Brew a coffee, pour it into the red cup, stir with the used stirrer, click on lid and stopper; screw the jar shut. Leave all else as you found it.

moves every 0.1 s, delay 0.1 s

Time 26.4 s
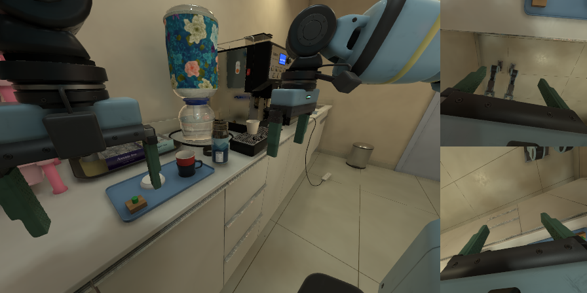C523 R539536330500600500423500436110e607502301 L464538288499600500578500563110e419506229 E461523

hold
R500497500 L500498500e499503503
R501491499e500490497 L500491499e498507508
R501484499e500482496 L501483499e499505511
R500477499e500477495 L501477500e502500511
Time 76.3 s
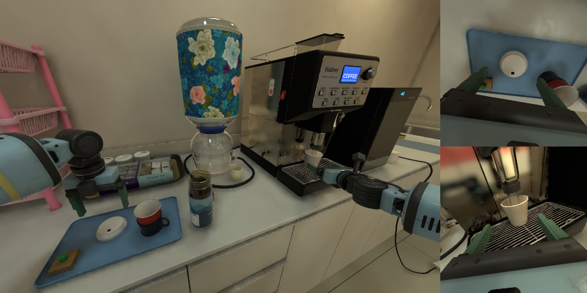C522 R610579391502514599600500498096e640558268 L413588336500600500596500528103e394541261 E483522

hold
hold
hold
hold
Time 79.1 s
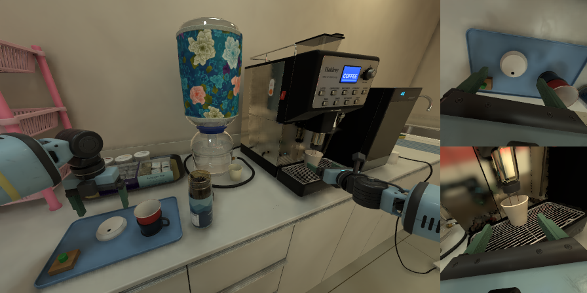C522 R610579391502514599600500498096e640558268 L413588336500600500596500528103e394541261 E483522

hold
hold
hold
hold
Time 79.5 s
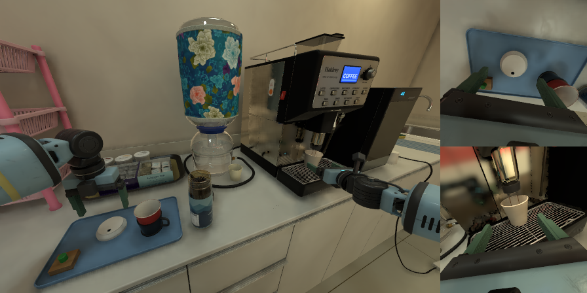C522 R610579391502514599600500498096e640558268 L413588336500600500596500528103e394541261 E483522

hold
hold
hold
hold
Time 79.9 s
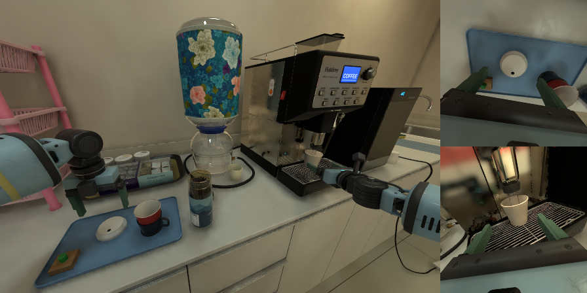C522 R610579391502514599600500498096e640558268 L413588336500600500596500528103e394541261 E483522

hold
hold
hold
hold
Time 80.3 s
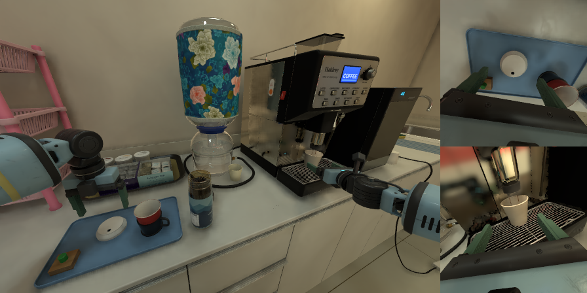C522 R610579391502514599600500498096e640558268 L413588336500600500596500528103e394541261 E483522

hold
hold
hold
L500511500
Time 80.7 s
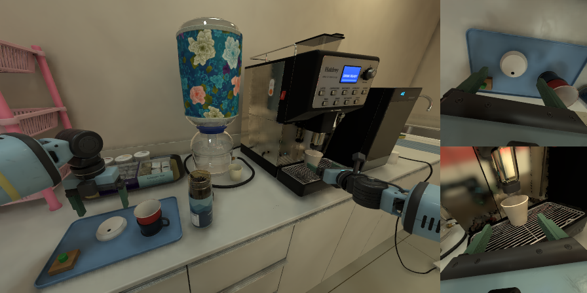C522 R610579391502514599600500498096e640558268 L413588336500600500596500528103e394541261 E483522

L500522500
L500529499
L500529499500500500497
L500525499
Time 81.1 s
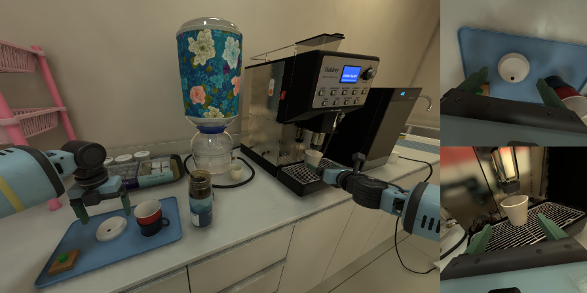C522 R610579391502514599600500498096e640558268 L413599336500600500596500528103e393547261 E483522

L499520500
L499517500500500500497e499506499
L500515500e500503500
L500508500500500500497
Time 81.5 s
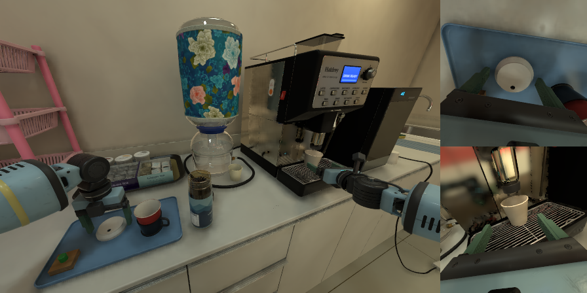C522 R610579391502514599600500498096e640558268 L413607336500600500596500528097e392550261 E483522

hold
L500500500
L500500500500500500497
hold
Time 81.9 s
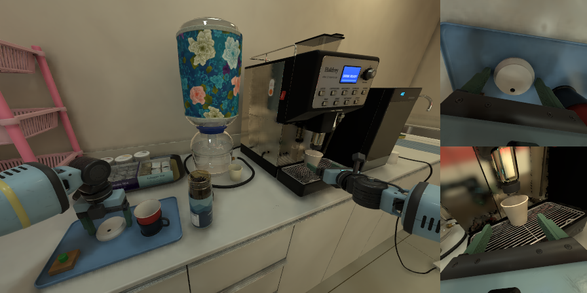C522 R610579391502514599600500498096e640558268 L413607336500600500596500528091e392550261 E483522

L500500500500500500497
hold
L500500500500500500497
hold
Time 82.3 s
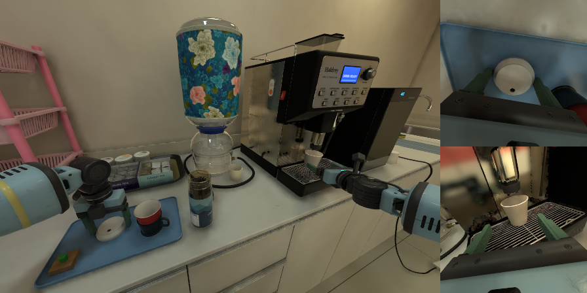C522 R610579391502514599600500498096e640558268 L413607336500600500596500528085e392550261 E483522

L500500500500500500497
hold
L500500500500500500497
hold
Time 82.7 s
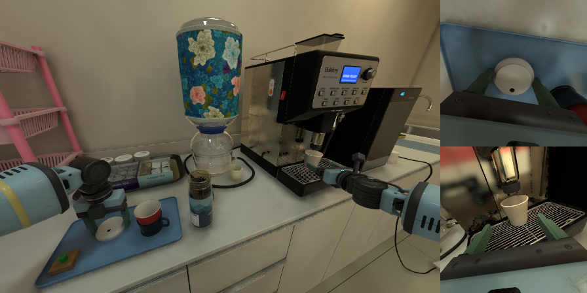C522 R610579391502514599600500498096e640558268 L413607336500600500596500528081e392550261 E483522

hold
hold
hold
hold
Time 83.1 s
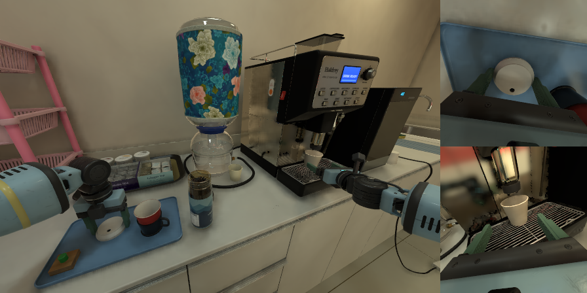C522 R610579391502514599600500498096e640558268 L413607336500600500596500528081e392550261 E483522

L500488500
L500475500
L497466499
L493464498
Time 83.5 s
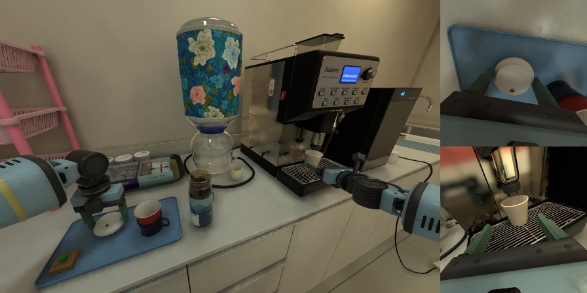C522 R610579391502514599600500498096e640558268 L413600336500600500596500528081e392548261 E483522

L486462497500501499500
L478462495500503499500
L469463492500504500500e492482490
L462465490500505501500e492482489
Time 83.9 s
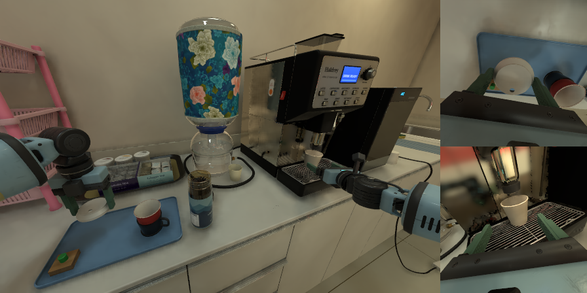C522 R610579391502514599600500498096e640558268 L404582333500600500597500524081e390539258 E483522

L458465489500505500500e493482490
L459466489500505500500
L460467490500505500500
L463470491499504500500
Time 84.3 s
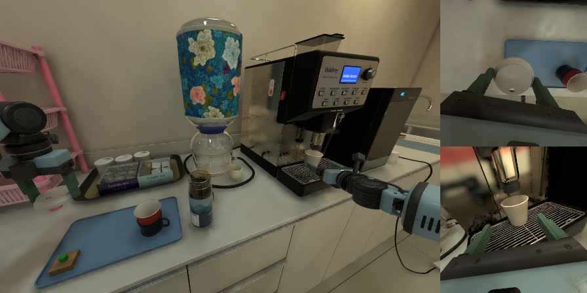C522 R610579391502514599600500498096e640558268 L386567329501600500599499517081e388533254 E483522

L471476493500503501500
L480484495500502501500
L489492497
L497497499500501500500
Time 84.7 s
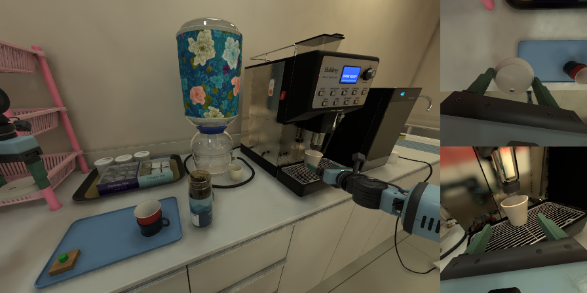C522 R610579391502514599600500498096e640558268 L376560326500600500599500513081e389529254 E483522

hold
hold
R502502513
R503504526e490512518
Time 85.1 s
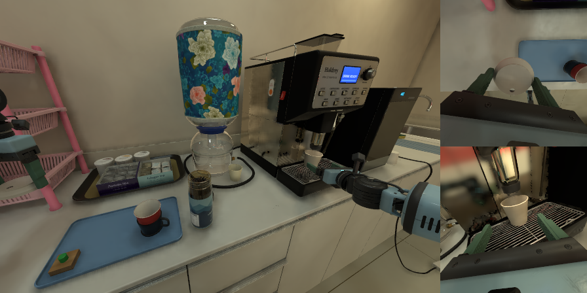C522 R610580393502514599600500498096e639560270 L376560326500600500599500513081e389529254 E483522

R503506533e486514524
R503505534500500499497
R503505530500500500496
R502503526 L500499500
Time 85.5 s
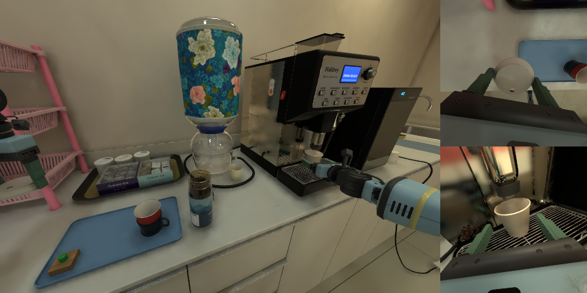C522 R612582407502514599600500498092e633565280 L376559326500600500599500513081e389529254 E483522

R501502521500500500497
R501501517
R501500510500500500497
hold
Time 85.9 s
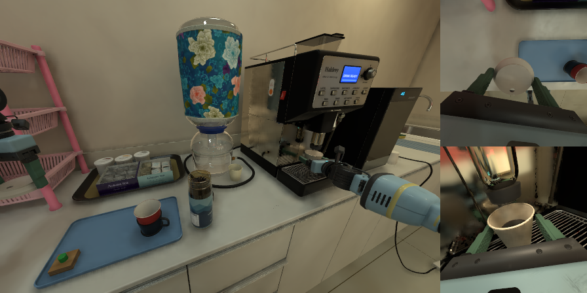C522 R612582415501514599600500499086e628567285 L376559326500600500599500513081e389529254 E483522

R500500499500501500497
R500500499
R500500500500500500497
hold
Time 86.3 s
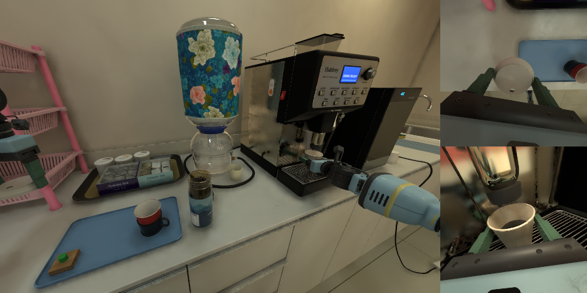C522 R612582415502514599600500498080e628567286 L376559326500600500599500513081e389529254 E483522

R500500500500500500497
hold
R500500500500500500497
hold
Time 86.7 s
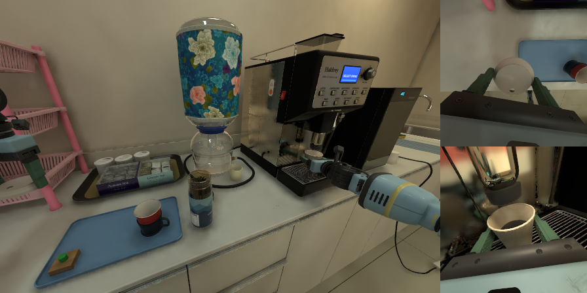C522 R612582415502514599600500498074e628567286 L376559326500600500599500513081e389529254 E483522

R500500500500500500497
hold
R500500500500500500497
hold
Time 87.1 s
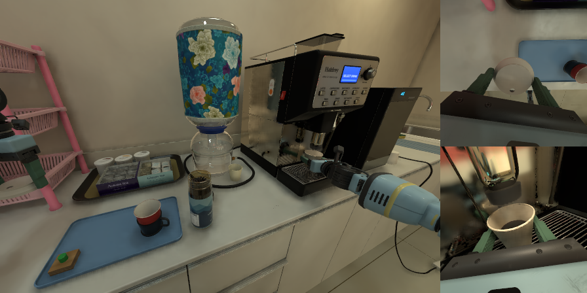C522 R612582415502514599600500498068e628567286 L376559326500600500599500513081e389529254 E483522

R500500500500500500497
hold
hold
hold
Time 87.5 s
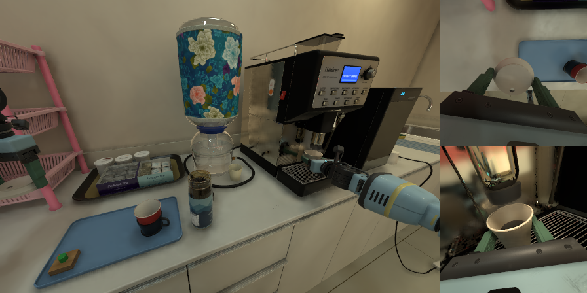C522 R612582415502514599600500498065e628567286 L376559326500600500599500513081e389529254 E483522

R500500500500500500497
hold
hold
R500500500500500500497
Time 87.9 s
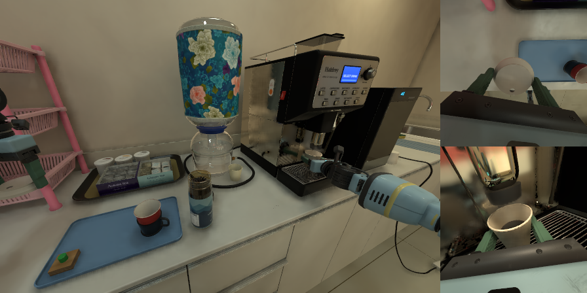C522 R612582415502514599600500498063e628567286 L376559326500600500599500513081e389529254 E483522

R500499499
R500494494
R501488487
R502488474500500500497
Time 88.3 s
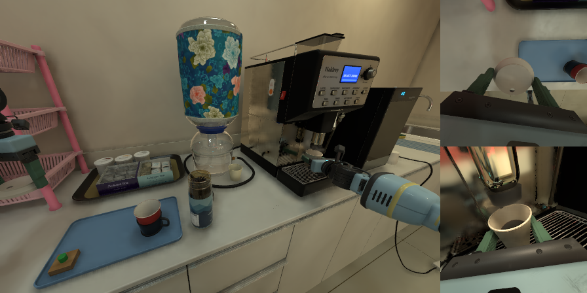C522 R612581413502514599600500498061e629567285 L376560326500600500599500513081e389529254 E483522

R499491463
R491492459
R480490462500499500500
R464488469500496500497
